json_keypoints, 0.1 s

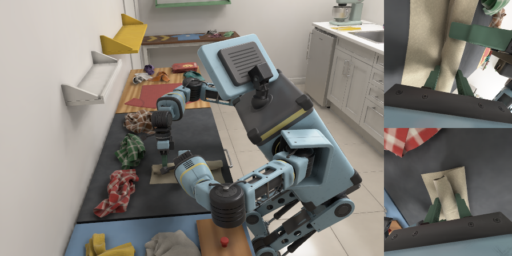R 549 -8 836, 1 28 -96, -1 -96 -28, 35. L 466 -2 834, 1 -79 -62, -1 -62 79, 38. Base. Camera 476 1108 1600, -4 -88 -46, -100 7 -4
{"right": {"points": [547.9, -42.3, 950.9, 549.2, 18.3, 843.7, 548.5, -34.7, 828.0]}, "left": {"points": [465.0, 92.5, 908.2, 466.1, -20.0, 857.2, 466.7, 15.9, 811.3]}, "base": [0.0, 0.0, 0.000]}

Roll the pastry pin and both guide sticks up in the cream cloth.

{"right": {"points": [547.7, -42.2, 950.9, 549.1, 16.3, 843.1, 548.4, -32.0, 828.7]}, "left": {"points": [465.9, 91.1, 908.9, 465.9, -26.1, 863.9, 467.0, 19.0, 806.2]}, "base": [0.0, -0.1, 0.000]}
